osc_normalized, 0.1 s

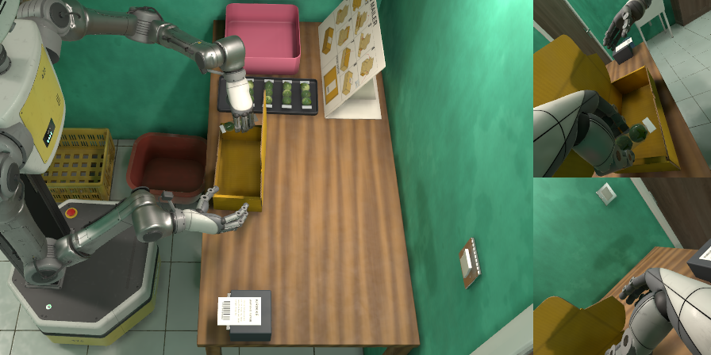R 587 -107 990, 48 83 -27, 84 -53 -12, 79, tips 11 3 134, 25 98 136, 7 98 136, -12 99 131. L 588 202 919, 2 0 -100, -37 93 0, 26, tips 15 -29 134, 25 -71 135, 6 -71 135, -11 -70 131. Base. Camera 668 -899 2418, 1 52 -85, 100 4 4

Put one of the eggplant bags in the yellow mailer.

[0.005, 0.007, 0.005, 0.060, 0.042, -0.080, -0.53, 0.000, 0.000, 0.000, 0.000, 0.000, 0.000, 0.000, 0.000, 0.000, 0.000, 0.000, 0.000, 0.016, -0.076, -0.005, 0.003, 0.007, -0.109, 0.79, 0.000, 0.000, 0.000, 0.000, 0.000, 0.000, 0.000, 0.000, 0.000, 0.000, 0.000, 0.000, 0.000, 0.000, 0.000]
